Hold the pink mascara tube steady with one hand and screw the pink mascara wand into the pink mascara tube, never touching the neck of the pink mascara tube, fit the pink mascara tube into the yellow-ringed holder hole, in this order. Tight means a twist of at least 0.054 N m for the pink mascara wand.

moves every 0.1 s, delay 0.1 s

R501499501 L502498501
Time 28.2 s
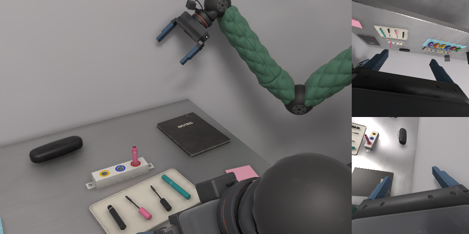C530 R492602538428563470436457564110e617659564 L500588337454568557417490445110e625624286

hold
Re500498498 L501499501e499497500
Re502496497 Le500496501
R502499500e504494497 Le501494502
Re505493497 Le502493503
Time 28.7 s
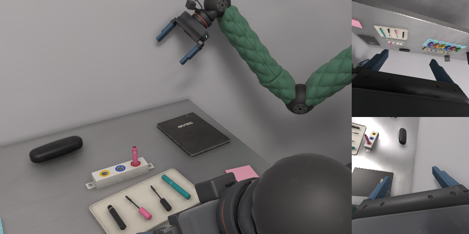C530 R492602538428563470436457564110e618659563 L500588337454568557417490445110e626624286

Re507492497 Le503492503
Re508490496 L502499500e504491504
Re508489496 Le505490504
Re509488496 Le505489504
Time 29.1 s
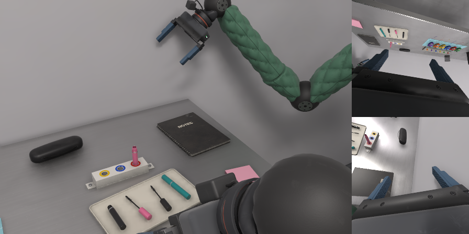C530 R492602537428563470436457564110e622655563 L500588337454568558417490445110e628621288

Re509488496 Le504488504
Re509487496 Le504488505
Re509487495 Le504488505
Re509486495 L501498501e504487505
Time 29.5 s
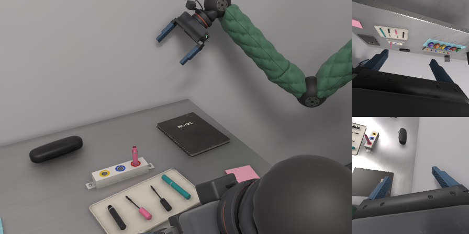C530 R492602537428563470436458564110e627650562 L500588337454568558417490445110e631617290

Re508485496 Le504486505
Re508485496 Le504487505
Re507486496 Le504487505
Re506487496 Le502488504
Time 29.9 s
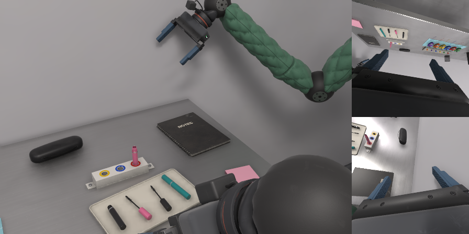C530 R492602537428563470436457564110e632644560 L500588337454568558417490445110e635611292

Re504489496 L502498501e501490503
R501498501e501492497 L502498501e500493502
R501497501e500493498 Le498494501
Re499495498 L501497501
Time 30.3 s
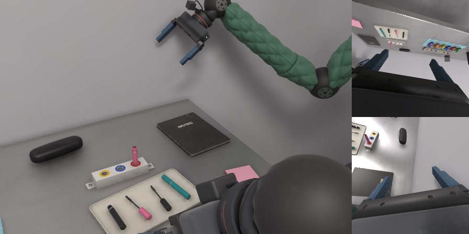C530 R492602538428563470436457564110e635640559 L500588337454568557417490445110e637608294

hold
hold
hold
R499503489497500501489 L499506511499499499489
R497509476494500501478 L496516523498499497478
